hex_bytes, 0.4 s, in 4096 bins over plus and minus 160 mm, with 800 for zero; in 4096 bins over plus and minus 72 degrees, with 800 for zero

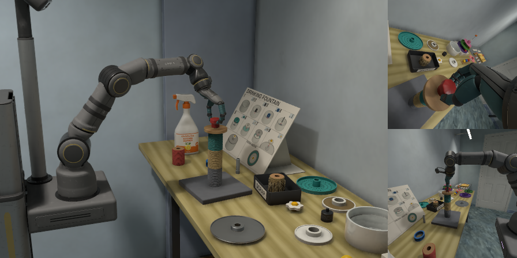R 78 447 1632, -1 100 1, 70 1 -71, 32, tips 13 17 104, 17 62 105, 3 61 105. Base. Camera 722, 0 28 96, 100 0 0

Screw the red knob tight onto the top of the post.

808801800807808841C97800800800800800800800800800800800800
